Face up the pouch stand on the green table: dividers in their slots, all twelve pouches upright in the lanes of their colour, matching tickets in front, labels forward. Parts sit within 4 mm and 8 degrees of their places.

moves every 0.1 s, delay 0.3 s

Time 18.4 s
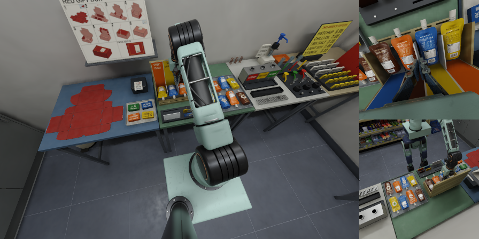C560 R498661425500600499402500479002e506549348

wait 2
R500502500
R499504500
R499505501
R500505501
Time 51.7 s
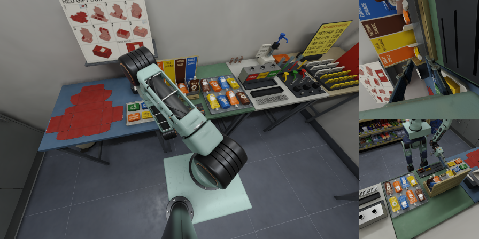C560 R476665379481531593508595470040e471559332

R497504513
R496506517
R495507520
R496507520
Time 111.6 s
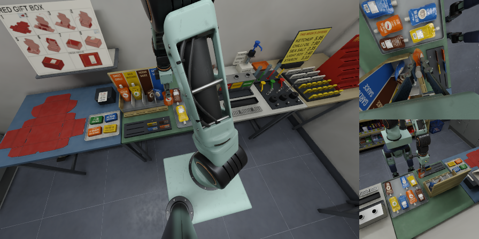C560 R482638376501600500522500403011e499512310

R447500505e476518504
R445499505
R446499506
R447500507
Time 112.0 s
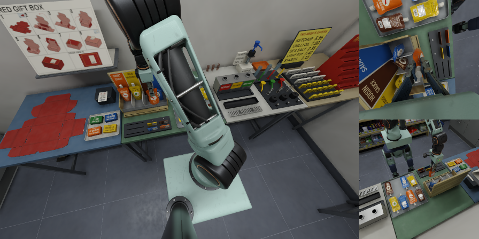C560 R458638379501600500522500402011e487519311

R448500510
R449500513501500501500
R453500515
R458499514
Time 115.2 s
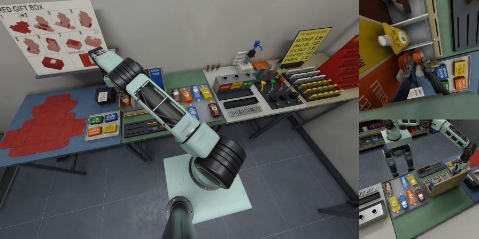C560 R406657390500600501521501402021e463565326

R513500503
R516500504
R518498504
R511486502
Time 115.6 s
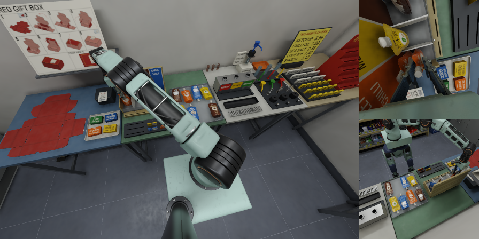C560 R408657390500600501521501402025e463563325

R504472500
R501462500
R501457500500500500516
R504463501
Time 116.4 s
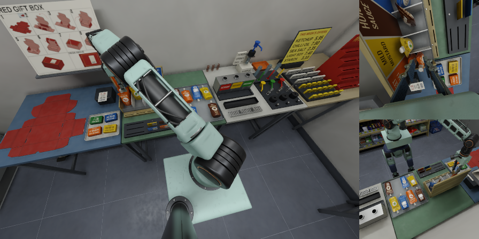C560 R415638392499600501521502402034e468549323

R502498501
hold
hold
hold
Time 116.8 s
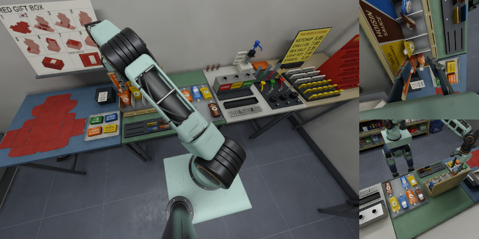C560 R418632393499600501521502402054e470545323

R495505501500495500486
R491509502500491500471
R490510502500489499500
R491511502500490499500
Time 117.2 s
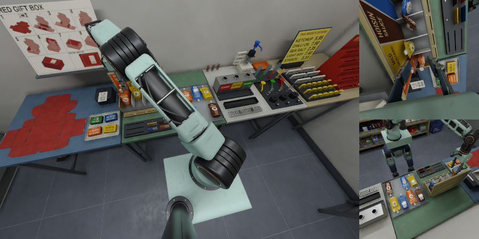C560 R418632393500600501522502403054e470544323

R494515501500494500500
R498521501
R500528500
R500533500
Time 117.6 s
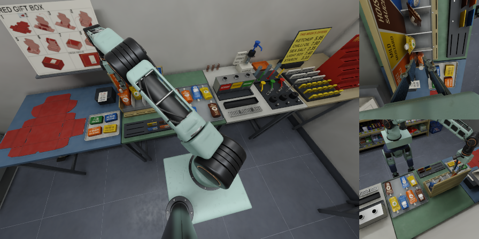C560 R414637394500600501537501407025e468551325

R500533500
R500529500
R497518499
R492507497
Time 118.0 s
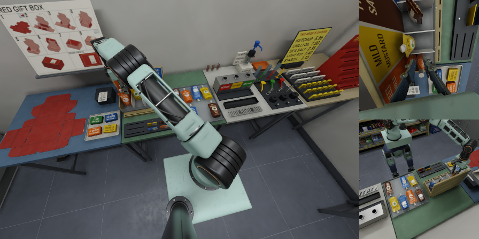C560 R414650393500600501537501407025e467556327

R488501495
R487501494
R488501495
R490501496
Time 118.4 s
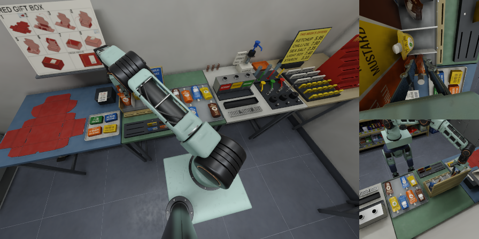C560 R411657393500600501537501407025e466561327

hold
hold
R500501500
R500500500500500500484
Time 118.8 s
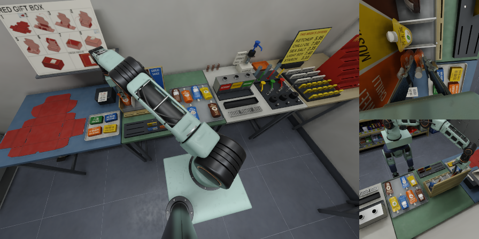C560 R406657391500600501537501407025e464564327

R500500500
R500500500
hold
hold
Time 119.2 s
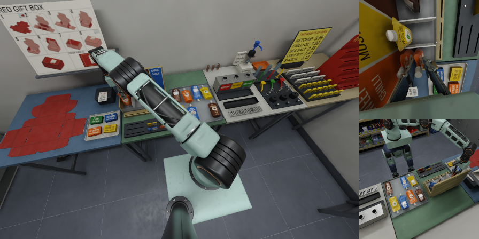C560 R406657391500600501537501407023e464565327

hold
R500498500
R500496500
R500496500500502500500
R500497500500505500500
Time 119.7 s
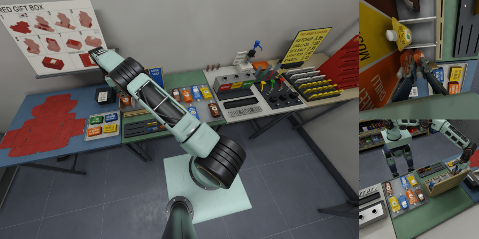C560 R406657391500600501537501407010e463565327

R500498500500507500500
R501498499500508500500
R501499499500508500500
R500501500500507500500
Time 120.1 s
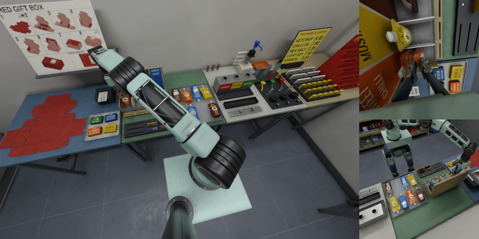C560 R406656391500600501533501405010e464564326

R500502500500504500500
R501502500
R500502500500501500514
R500501500
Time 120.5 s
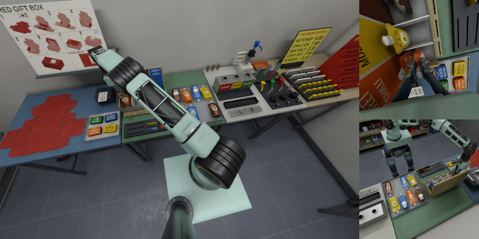C560 R407656390500600501522501403010e463564326

hold
hold
hold
hold
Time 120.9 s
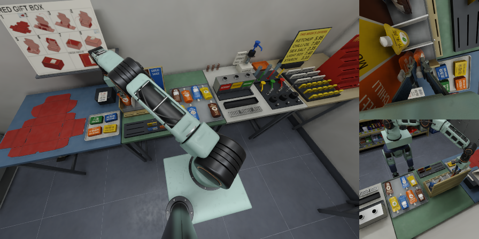C560 R407657390500600501521501402010e463565326

hold
hold
R504500500
R510501502e501491497
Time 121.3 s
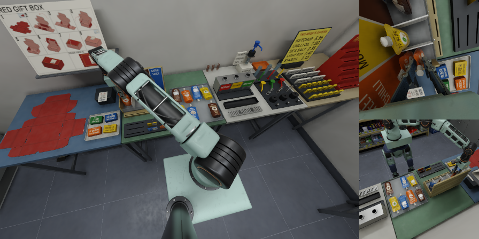C560 R407657391500600501521501402024e463564326

R515500503e503486497
R516500503e505485499
R514492503e505485499
R507479502e505485497
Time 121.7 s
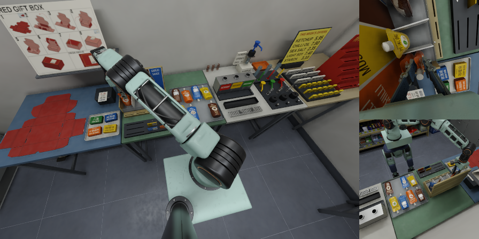C560 R410657391500600501521501402024e463562326

R502466501e505484496
R500459500e506484496
R502459500500500500517e506483496
R506468501e506485497
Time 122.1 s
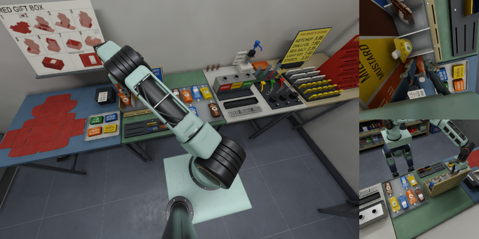C560 R414651392500600501521501402024e466555325

R508477502500500500530e506487498
R508487502e505492499
R506493501e503495501
R503496501e501498500
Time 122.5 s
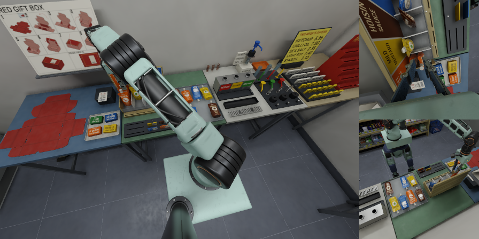C560 R416635392500600502521502402024e468548323

R501498500
hold
hold
hold
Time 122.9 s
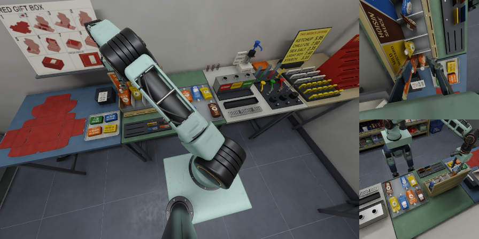C560 R418632393500600502521502402054e470545323

R503508500502504503490
R506517500505510507467
R509528499509516511500
R512538498512520514463
R512548498512520513500
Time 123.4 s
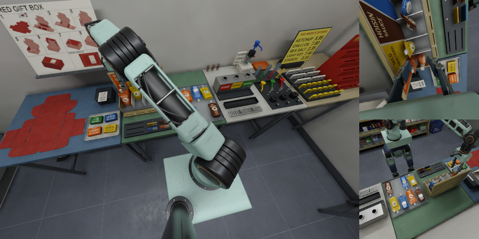C560 R418633393498600503519503402053e470543322

R510553499510517511500
R505552500506510507500
R502545501503505503500
R499538502
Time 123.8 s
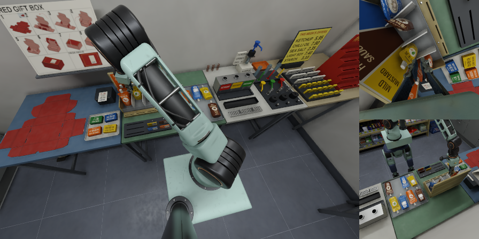C560 R423649392483596521490519402005e473533315

R497531502
R497520502
R497511502500500501500
R499505502
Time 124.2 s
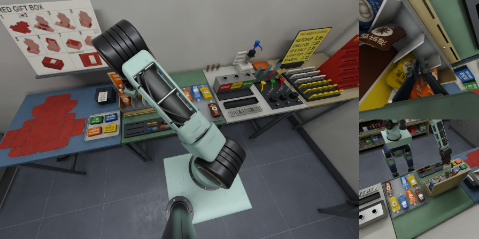C560 R425670392480594529478524405005e470541320

hold
hold
hold
R499500502
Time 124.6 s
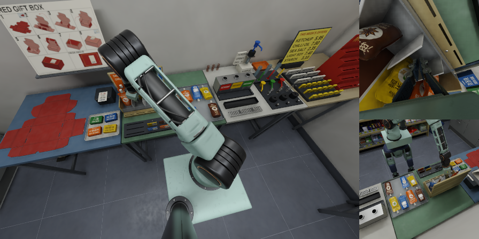C560 R424676393479594529478524405005e469545322

R499501504
R500501505
R501500505e497503500
R502500504e498502499
R501500503e500501501
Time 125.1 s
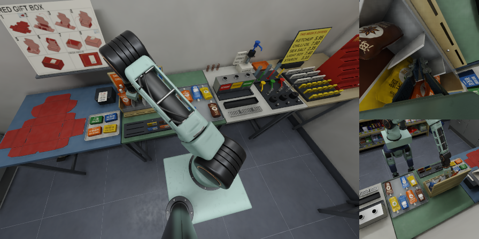C560 R423676394479593529478524405005e469546323

R501500502
hold
hold
hold
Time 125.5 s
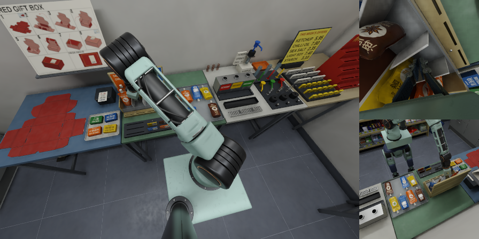C560 R424676396479594528478524405005e469547323

hold
hold
hold
R501497497
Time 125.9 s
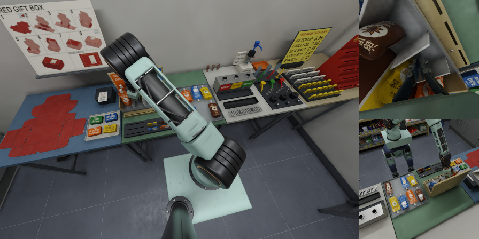C560 R424676396479594529478524405005e469547323

R502493493
R504483490
R506473488
R507466489499503499500
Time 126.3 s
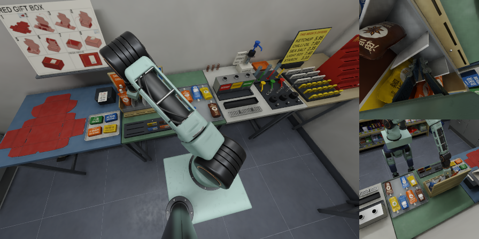C560 R424675395479593529478524405005e469546323

R509467491497509499505
R511477494492520499500
R513489496488532499508
R514496497486540499500
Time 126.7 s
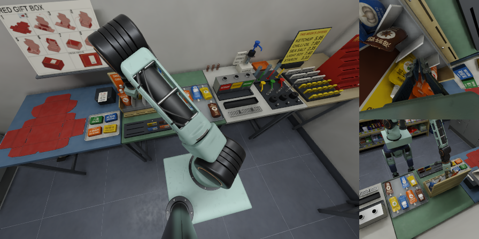C560 R427663391480594529475523406005e471537317

R514499496486542499504
R515500497486543499500
R514500497487540499500e492519507
R511499498489531499500e495516508
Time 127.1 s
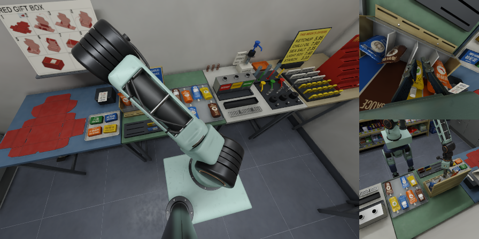C560 R433658389493598518431509428017e466537310

R506499498493520500500e498510507
R504500500497511500500e501504505
R502501500499505500500
hold
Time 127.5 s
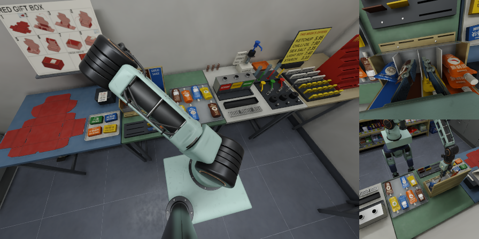C560 R438657388500600502404501472019e463544313

hold
hold
hold
hold
hold
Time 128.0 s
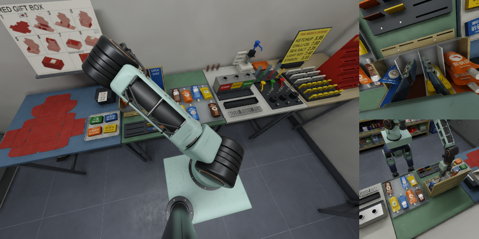C560 R439657388500600500402500479019e463545314

hold
hold
hold
R500505499
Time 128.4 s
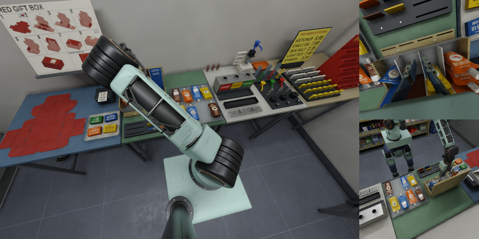C560 R439657388500600500402500479019e463545314

R500511499
R501516500
R501517500499500500500
R501513500
R501508500
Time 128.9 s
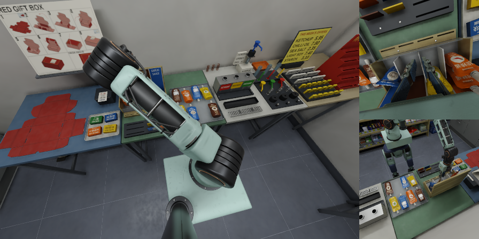C560 R439661387500600500402500479019e463546314

R500504500
hold
hold
R500499500500500500488
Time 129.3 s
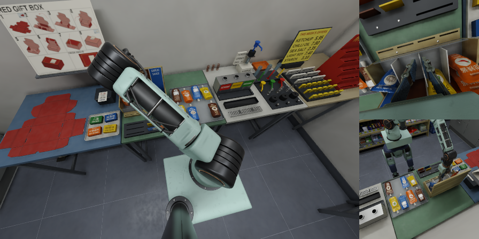C560 R439665387500600499402500479019e462549316

hold
R500500500
hold
R500500500500500500511
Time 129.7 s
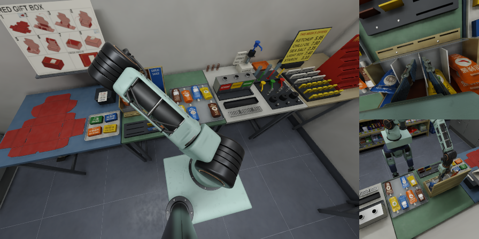C560 R439666387500600499402500479017e462549316

hold
hold
hold
R500499500
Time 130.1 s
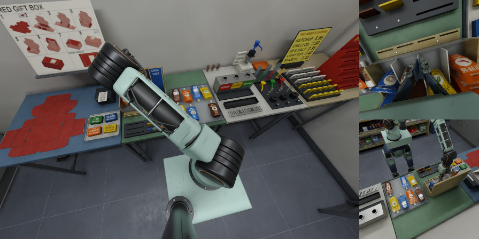C560 R439666387500600499402500479007e462549316

R500493500
R500487499
R500484499
R500485500
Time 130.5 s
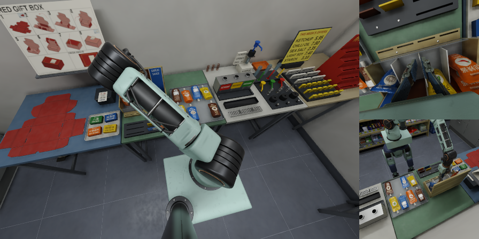C560 R439665387500600499402500479016e462549316

R500490501
R500496501
R500499500
hold
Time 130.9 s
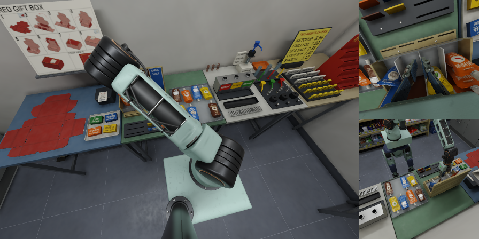C560 R439659387500600499402500479016e463546315

hold
hold
hold
hold
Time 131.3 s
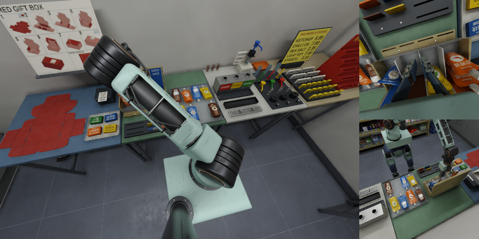C560 R439658387500600499402500479016e463545315

hold
hold
hold
hold
